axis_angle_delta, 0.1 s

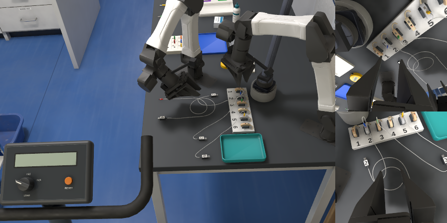R 215 -169 94, -28 62 -73, 85 51 11, 35. L 95 -46 114, -1 -12 -99, 96 -28 3, 35. Camera 1022 443 1034, -50 -49 -72, -63 77 -8

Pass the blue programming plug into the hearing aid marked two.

right position: 0.0 0.0 0.0; rotation: -0.23 -0.22 -0.95 0.1
left position: 0.2 0.1 1.8; rotation: -1.00 0.02 0.02 3.1
